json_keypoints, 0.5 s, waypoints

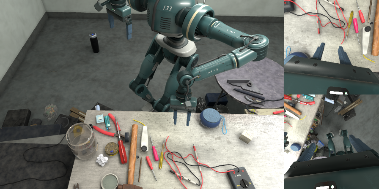R 414 40 1177, 0 0 -100, 0 -100 0, 110. L 428 461 910, 29 33 -90, 57 -81 -12, 45. Camera 898 690 1699, -44 -46 -77, -73 69 1
{"right": {"points": [414.0, 39.6, 1297.1, 414.0, 104.6, 1177.1, 414.1, -25.4, 1177.1]}, "left": {"points": [393.4, 422.0, 1018.2, 446.2, 435.0, 906.4, 409.3, 487.8, 914.0]}}

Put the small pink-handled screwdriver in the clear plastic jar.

{"right": {"points": [414.3, 39.6, 1297.2, 414.2, 104.7, 1177.2, 414.3, -25.3, 1177.1]}, "left": {"points": [501.9, 346.3, 951.2, 581.3, 387.8, 865.1, 532.3, 430.2, 864.7]}}
